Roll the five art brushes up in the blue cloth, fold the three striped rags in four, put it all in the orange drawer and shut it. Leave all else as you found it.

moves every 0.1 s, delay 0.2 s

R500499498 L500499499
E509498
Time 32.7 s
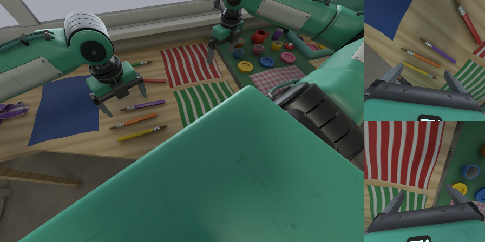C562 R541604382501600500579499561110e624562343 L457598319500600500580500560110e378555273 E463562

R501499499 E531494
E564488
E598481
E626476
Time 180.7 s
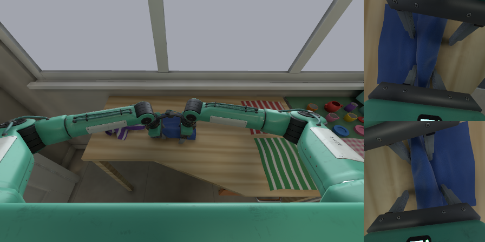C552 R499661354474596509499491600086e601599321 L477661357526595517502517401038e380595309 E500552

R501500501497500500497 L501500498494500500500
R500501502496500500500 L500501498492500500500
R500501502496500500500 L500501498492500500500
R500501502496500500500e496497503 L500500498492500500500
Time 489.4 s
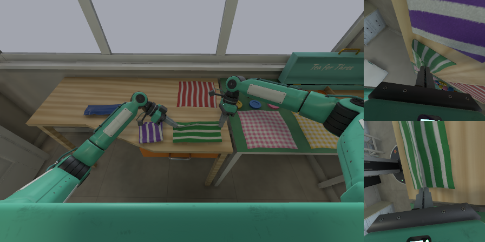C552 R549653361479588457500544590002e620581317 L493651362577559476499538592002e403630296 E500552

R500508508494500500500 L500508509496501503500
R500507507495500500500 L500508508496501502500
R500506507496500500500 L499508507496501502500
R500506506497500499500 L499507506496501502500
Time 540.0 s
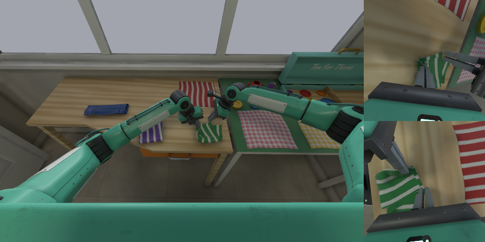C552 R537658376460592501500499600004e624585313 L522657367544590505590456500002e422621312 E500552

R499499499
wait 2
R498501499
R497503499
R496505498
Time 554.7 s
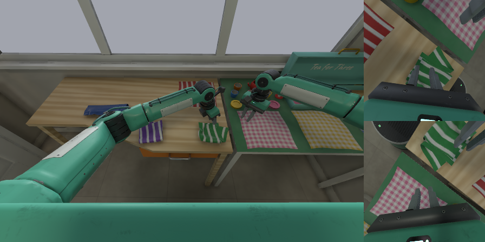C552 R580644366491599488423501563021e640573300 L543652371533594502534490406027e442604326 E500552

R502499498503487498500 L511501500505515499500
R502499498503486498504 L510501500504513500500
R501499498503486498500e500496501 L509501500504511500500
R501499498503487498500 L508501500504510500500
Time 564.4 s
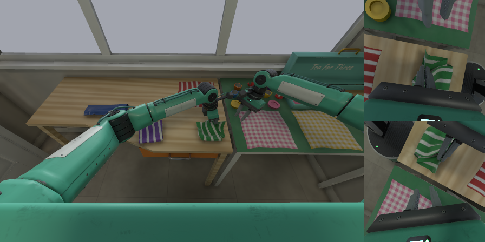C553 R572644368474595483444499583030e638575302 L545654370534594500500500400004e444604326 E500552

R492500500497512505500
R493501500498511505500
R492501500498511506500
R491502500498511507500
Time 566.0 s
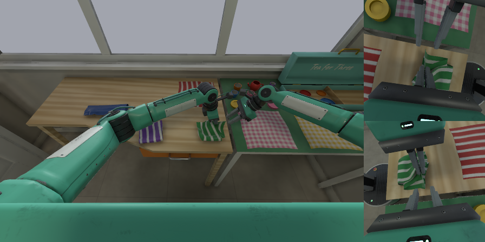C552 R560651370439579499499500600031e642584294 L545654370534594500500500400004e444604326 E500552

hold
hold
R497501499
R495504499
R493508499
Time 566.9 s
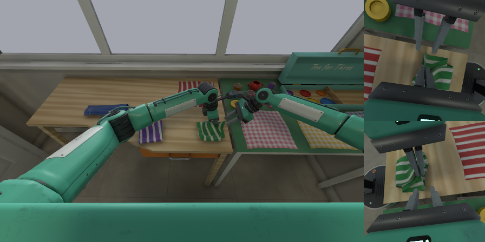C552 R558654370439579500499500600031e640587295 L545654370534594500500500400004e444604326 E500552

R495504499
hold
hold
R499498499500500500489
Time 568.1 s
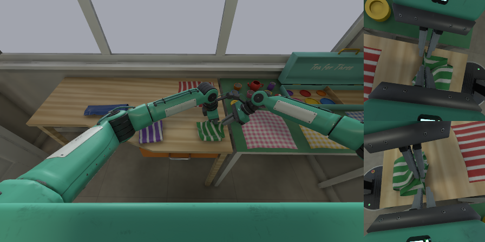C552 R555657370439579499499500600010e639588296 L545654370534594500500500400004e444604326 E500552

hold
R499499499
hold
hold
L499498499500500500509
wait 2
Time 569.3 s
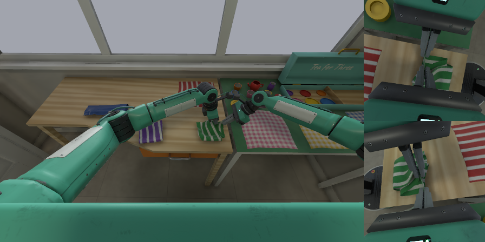C552 R556657370438579499499500600002e639588296 L545654370535594500500500400005e444604325 E500552

R502499498
R503500498
R504500498
R505501498
R506501497
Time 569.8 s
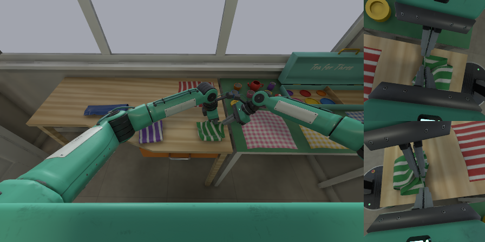C552 R556657369438579499499500600002e639588295 L545654370535594500500500400005e444604325 E500552

R506501497
R505501498
R505501498
R505501497 L499499499500500500497
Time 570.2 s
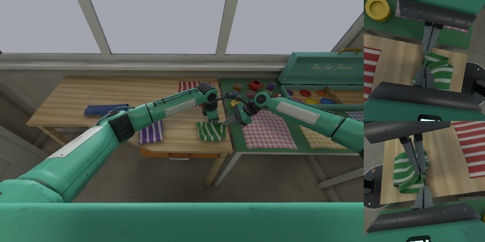C552 R559658369438579499499500600002e640588294 L545654370535594500500500400004e444604326 E500552

R505500497
R504500497e501498500
R504501498e501498500
R504500499
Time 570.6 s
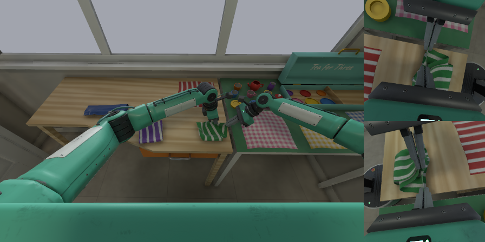C552 R561659368438579499500500600002e641588292 L545654370535594500500499400002e444604326 E500552

R503500498 L499499499500500500509
hold
hold
hold
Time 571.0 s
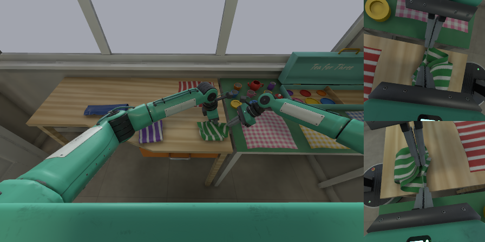C552 R563659368438579499499500600002e642587292 L545654370535594500500499400003e444604326 E500552

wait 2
R499496499499502500500 L497496498500498501490
R499492498497504500500 L494493497500495501500
R499488497495506500500 L491490496500492502500
R499486497494507500500 L489488495500490502500
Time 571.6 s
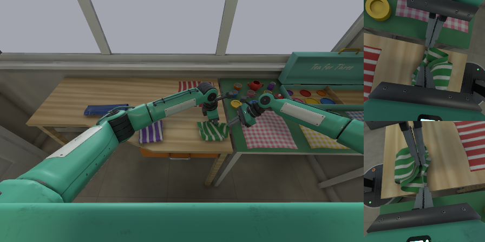C553 R563658367438579500502502600002e642586292 L544653370534594501504499400002e443603326 E500552

R498484497493509500500 L489486494499489502500
R498482496492510500500 L487485494499488503500
R498480495492511500500 L486484493499487503500
R498480495491511500500 L485483492499486503500
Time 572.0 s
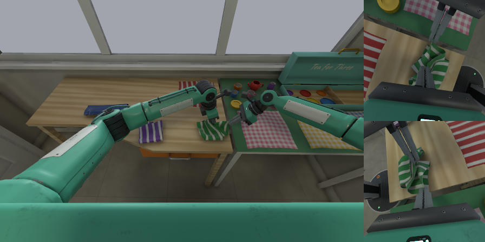C552 R563651366438579499516514598002e644584291 L539647367529595506522499402002e439603326 E500552

R498479495491511500500 L485483493499485502500e489495502
R497480495491511500500 L485483493500485502500e490495502
R498480495492511500500 L486483493500486502500e490495502
R498480495492511500500 L486483493500487501500
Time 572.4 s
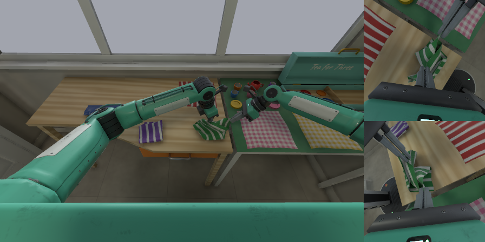C552 R562644365438579499530524592002e646580290 L534641365525596510539499408002e434601327 E500552

R497480495492511500500 L487483493500487500500
R496480495492511499500e502489501 L486483493500487500500
R495480494492511499500e502488501 L485482493501486500500
R495478493493511499500 L485481492501486500500
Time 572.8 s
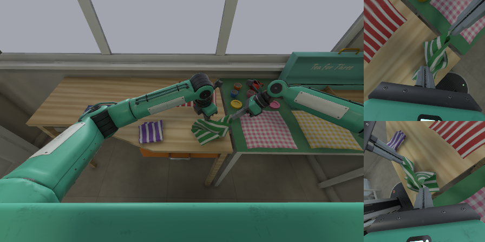C552 R561636363439579500544535583002e647576289 L528634363522596515556500417002e429600327 E500552

R494477492492512499500 L485479492502485499500
R493477492491513499500 L485478492502485499500
R492476492491513498500 L484478491502485499500
R491476491491513498500 L483478492502484499500
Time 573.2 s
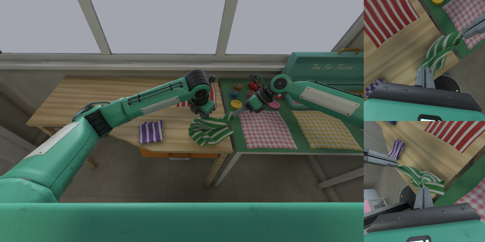C552 R559626360440580501560544567002e649571288 L522625359519596523574501433002e425599327 E500552

R491474491491513498500 L483477492502484499500
R491475491491513498500 L483476491502484499500
R490475491491513498500 L483476491503484499500e491485505
R490475491491513498500 L484477492503485499500e488476508
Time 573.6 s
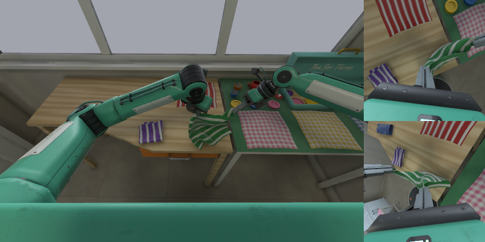C552 R556618357443582501571548551002e650567288 L516617356515595528586502449002e422598327 E500552

R490476491492513498500 L484478492502485499500e488473508
R490477492492512498500 L485479491502486498500e489474507
R490478492492511498500 L485479492502486499500e489473507
R490479491492511498500e497489507 L486480492502487499500e491472506
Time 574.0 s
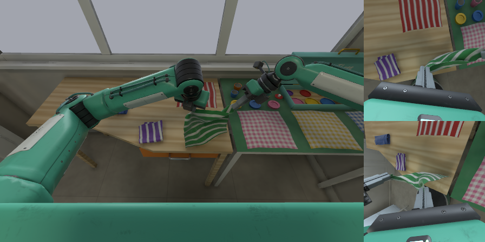C552 R553608354446584502580551531002e649563289 L510608353510593535595501469002e417588330 E500552

R491480492493510498500 L487481493502488499500e492472505
R492481493494509498500 L488483493502489499500e491472504
R492484493495508499500 L489485494502490499500e492473503
R493486494495507499500 L490486495502491499500e493471503
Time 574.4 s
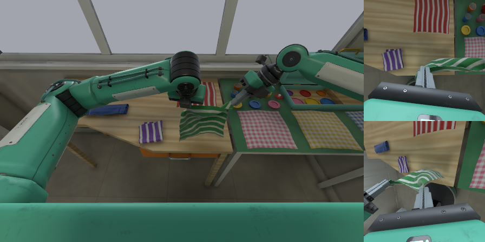C552 R549600351449586500585551514002e648559291 L505600350505592539599501487002e413576333 E500552

R495488495496506499500 L492489495501492499500e494476502
R495490496497505499500 L494490496501494499500e496482501
R496491497498504499500 L495492497501496500500e497487500
R497495497498502499500 L496496498500498500500e497490500
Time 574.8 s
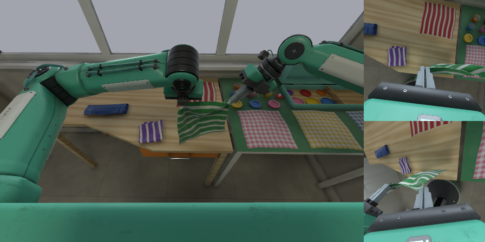C552 R547595349450586500586550503002e647556292 L502595349501591542600500498002e411565333 E500552

R498497498499501500500 L498498499500499500500e498491500
Le499497500
hold
hold
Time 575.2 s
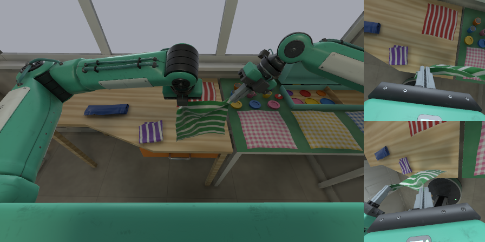C552 R547595349450587499587550500002e647556293 L501596349500591542600500500002e410563333 E500552

hold
hold
hold
hold
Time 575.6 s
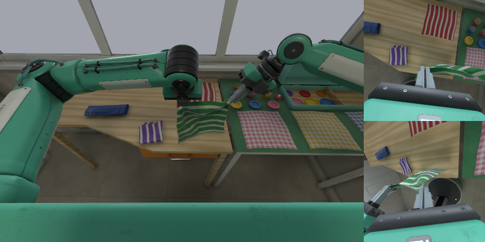C552 R547595349450587499587550500002e647556293 L501596349500591542600500500002e410563333 E500552

hold
hold
hold
hold
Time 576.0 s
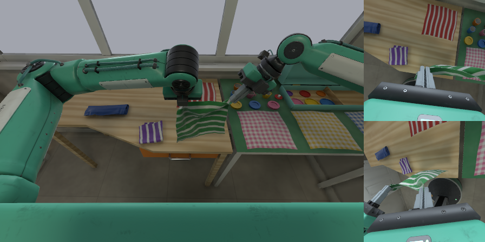C552 R547595349450587499587550500002e647556293 L501596349500591542600500500002e410563333 E500552

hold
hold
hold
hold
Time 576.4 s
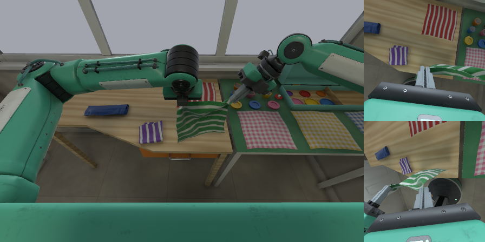C552 R547595349450587499587550500002e647556293 L501596349500591542600500500002e410563333 E500552

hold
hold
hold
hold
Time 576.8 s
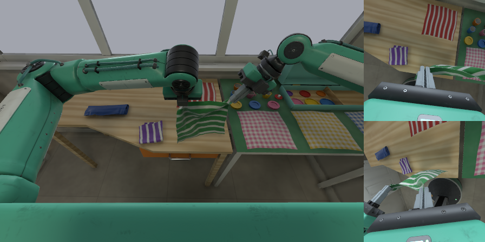C552 R547595349450587499587550500002e647556293 L501596349500591542600500500002e410563333 E500552

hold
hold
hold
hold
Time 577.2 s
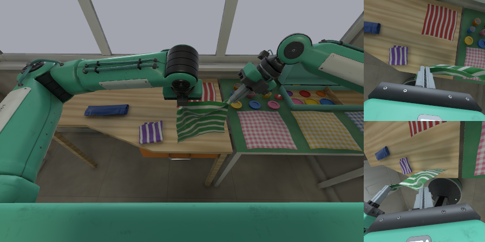C552 R547595349450587499587550500002e647556293 L501596349500591542600500500002e410563333 E500552

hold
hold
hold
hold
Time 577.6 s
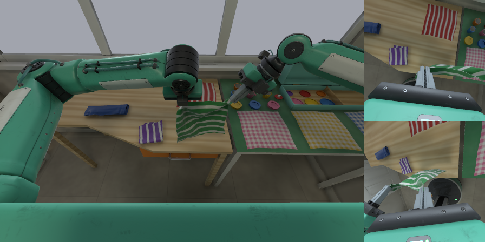C552 R547595349450587499587550500002e647556293 L501596349500591542600500500002e410563333 E500552

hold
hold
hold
R500500494502501499500 L498499493e500497500
R500500488504502499500 L498500488499500500500e499491500
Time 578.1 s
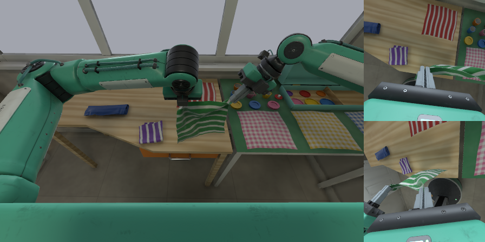C552 R547595349450587499587550500002e647556293 L501596349500591542600500500002e410563333 E500552

R501500483506503499500 L498500483498500500500e498485500
R501500481506503499500 L498501481e497482500
R501502480506504499500 L497502480498500500500e498481499
R500501481506504499500 L497503480497500500500e499487499
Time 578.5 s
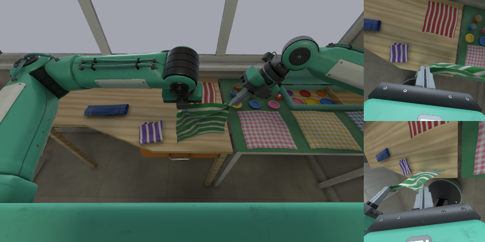C552 R547595342452587509587548501002e650556288 L501596342500591541600500500002e410557334 E500552

R501503482506503499500e508501485 L497504481496500500500
R501502484505503499500 L497503484496500500500
R500503488504502499500 L498503488497500500500
R500505491503501499500 L498506491497500500500
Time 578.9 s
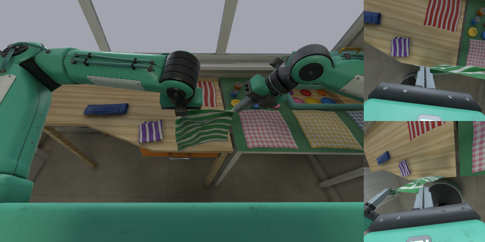C552 R548597335453587518588547500002e654556281 L500597335500593536600500500002e409553334 E500552

R500505497 L499505497497500500500
R500506502 L499506502497499500500
R499508506498500500500 L499508505497499500500
R499509508497499500500 L498510508498500500500
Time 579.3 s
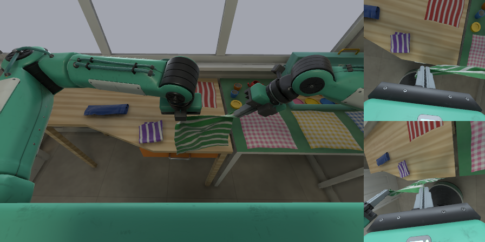C552 R548599335454586520588547501002e655557279 L500600335500595532600500500002e409555334 E500552

R499510510497498499500 L498511511498500500500
R499511512497498499500 L499511512497500500500
R500512513497499500500 L500511512497500500500
R500512513497499500500 L499512513497500500500
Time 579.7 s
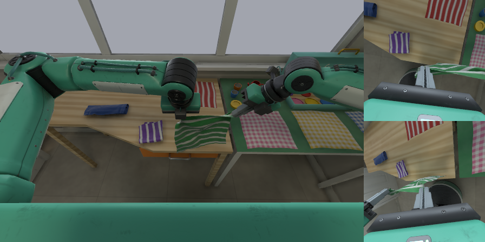C552 R548603339454587515588547501002e653558283 L500604339500596529600500500002e408558333 E500552

R500512513497498500500 L499513514497500500500
R499513514496498499500 L499513514496500499500
R499514515496498499500 L499514515496500499500
R499516517496498499500 L499516517495500500500
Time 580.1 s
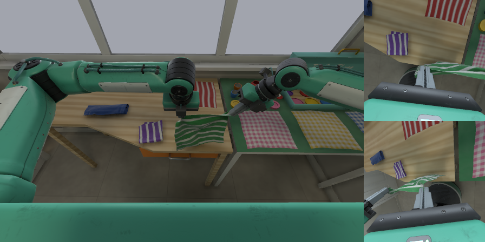C552 R548609345453588509588547501002e650560288 L500610345500597523600500500002e407562333 E500552

R499517518496498500500 L499517518495500500500
R500517519496498500500e489504517 L499517519495500500500
R500518520496498500500 L499518520495500500500
R499517521495497500500 L499518520495500500500
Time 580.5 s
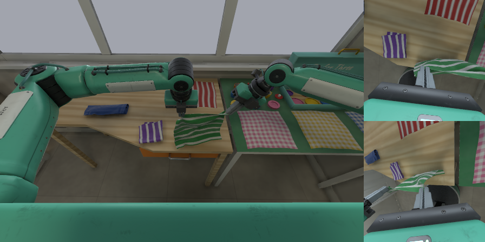C552 R548617354453588501588547501002e646562294 L500617354500599515600500500002e408566332 E500552

R499518521495497500500 L499519521495500500500
R499518521496498499500 L499519521495500500500
R499518520496498499500 L500518520495500500500
R499517520496498499500 L500518519495500500500e511515500
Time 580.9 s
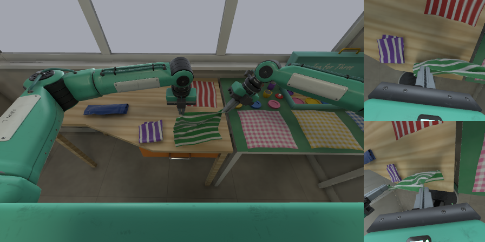C553 R548624362453588494588547501002e641566301 L500624362500600508600500500002e410571332 E500552

R500517519496498500500 L499517519495500500500
R500517518496498500500 L499517519496500500500
R500517517496498500500 L499516518496500500500
R499516517496498499500 L500516517496500500500
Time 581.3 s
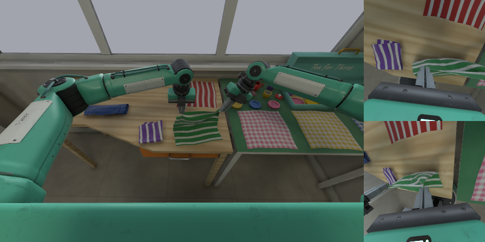C553 R548632370453587486588547500002e634570308 L500633370500600500600500500002e415576333 E500552

R499516518496498499500 L499517517495500500500
R499516518495497499500 L499517518495500500500
R499517517495497500500 L499517518495500500500
R499517517496498500500 L499517518495500500500
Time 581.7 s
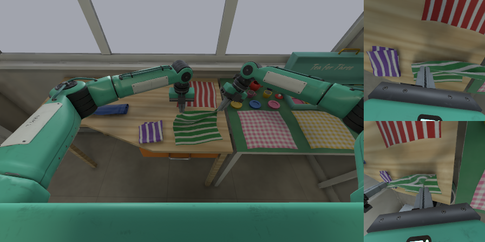C553 R548639378454586479588547500002e626574314 L500640378500600493600500500002e420580333 E500552

R500516517496498499500 L499517516495500500500
R500515517496498499500 L500516516496500500500
R499515516496498500500e469507517 L499516516496499500500
R499515515497498500500 L499515515496499500500
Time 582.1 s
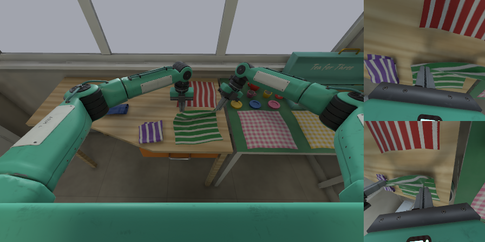C553 R548647385455585471588547500002e615579321 L500647385500599485600500500002e429583333 E500552

R500512514498498499500 L500514514497500500500
R500511512498499499500 L500512513498500500500
R500510512 L499510512499500500500
R499509511499499500500 L499508511
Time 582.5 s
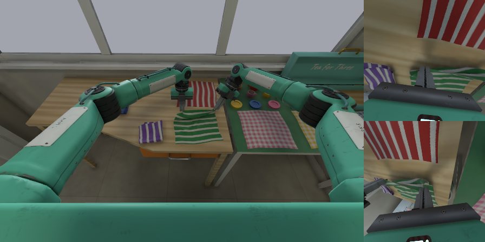C553 R548653391456583466588547501002e604581326 L500654391500598480600500500002e439585333 E500552

R499507509 L499507510500500500500
R499506508500500499500 L499507509
R500505508 L499506507
R499504507 L500504506
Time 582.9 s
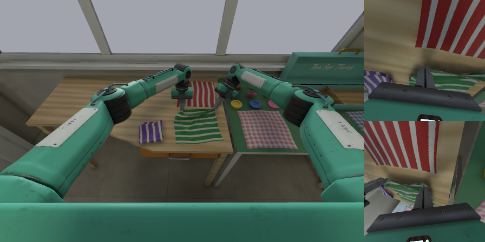C553 R548657397456583465588547500002e595583329 L500658397501598479600499500002e447585333 E500552

R499502505 L499503505
R499501502 L499502503
hold
R499499499
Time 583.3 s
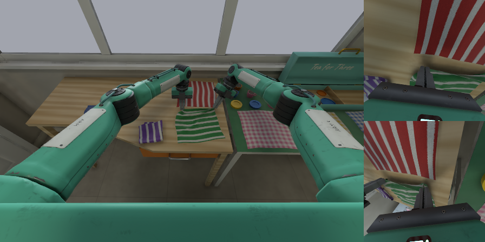C553 R548659399456583465588547500002e589584330 L500660399501598479600500500002e453585332 E500552

hold
hold
hold
hold
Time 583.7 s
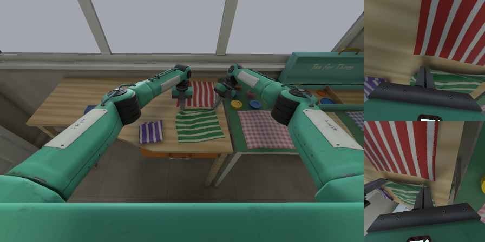C553 R548659399456583465588547501002e588585331 L500660399500598479600500500002e453585332 E500552

R500498497 L499498497
R500498496
L498498497
hold
R499498498
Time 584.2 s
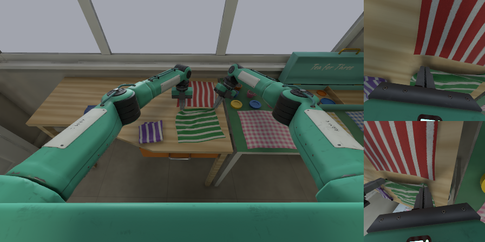C553 R548659399456583465588547501002e589584330 L500659399500598479600500500002e452585332 E500552

hold
R499498498500500500510 L499498498500500500510
R500498498500500500506 L499498498500500500505
L499498498500500500504
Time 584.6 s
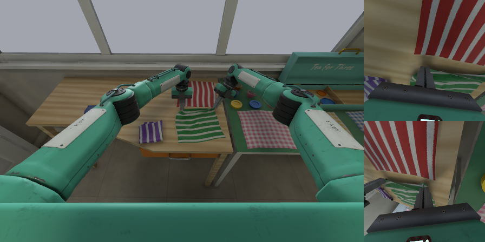C553 R548659399456583465588547500012e589584330 L500659399500598479600500500007e452585332 E500552

R499498498501500500505
hold
hold
R499498498500500500506 L499498497500500500505
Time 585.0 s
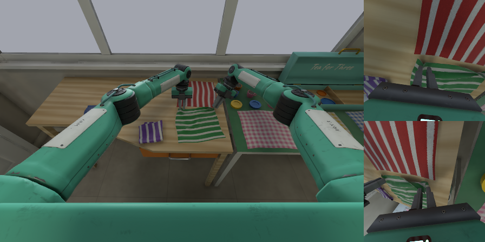C553 R548659399456583466588547501011e590584330 L500659399500598479600500500011e453585332 E500552

R499497498
L499498498
R500498498
R500498498500500500505 L499497498501500500506
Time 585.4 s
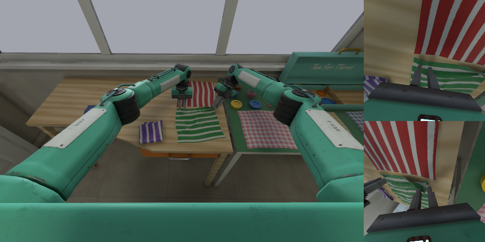C553 R548658399456583466588547501017e590584330 L500659399500598479600500500016e452585332 E500552

hold
R499496498500500499500 L498496498501501499500
R500494499501499499500 L499494498501502499500
R502491500502498498504 L498490499501503500503
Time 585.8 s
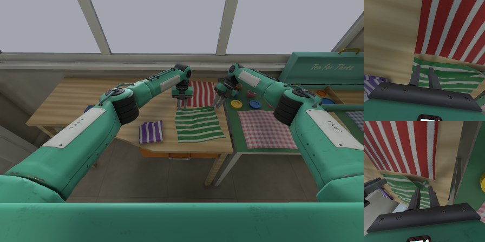C553 R548658399457583465589546501022e590584330 L500658399501598480600499499022e451585332 E500552

R503488500503497498500 L498487499502504500500
R504485501504496497500 L498485498503506500500
R504483502505495497500 L498484498504508499500e488491504
R503483503506494497503 L498483499504509499503
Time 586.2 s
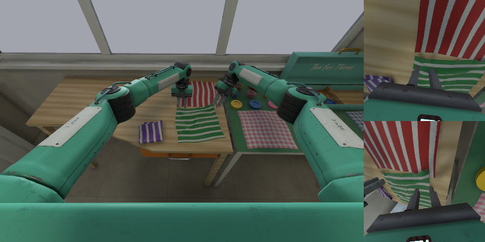C553 R550653400461586467590543507026e593581330 L500653399499599483600500492025e447583333 E500552

R505485502506493496500 L497484500505509499500
R503487501506493497500 L498487499504509499500
R502490501506493498500e501490502 L498491498504509499500
R501494499506492499500 L498493498503510499500
